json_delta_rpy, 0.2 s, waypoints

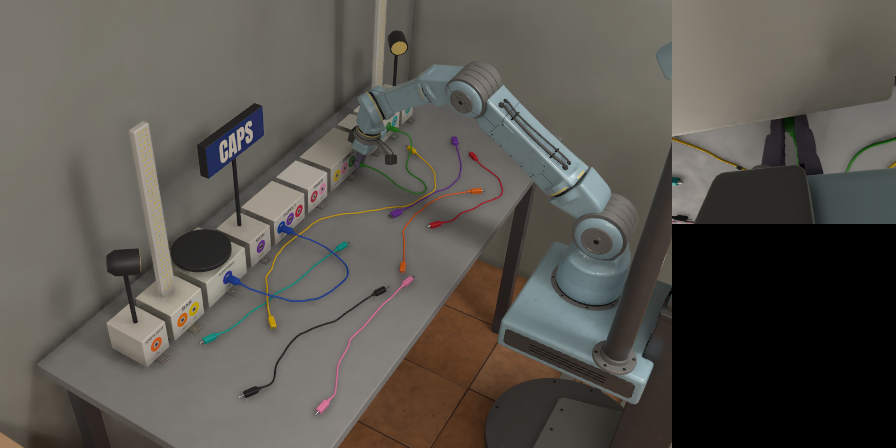R 718 -65 48, 24 1 -97, 0 -100 -1, 10. Base. Camera -167 1444 1286, 41 -65 -64, -84 -54 1

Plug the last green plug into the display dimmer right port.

{"arm": {"position": {"x": 10.5, "y": 1.0, "z": -1.1}, "rotation": {"roll": -0.1, "pitch": -1.0, "yaw": 0.3}, "grip": 0.00}, "base": {"forward": 0.1, "left": -0.1, "turn_left": 0.0}}
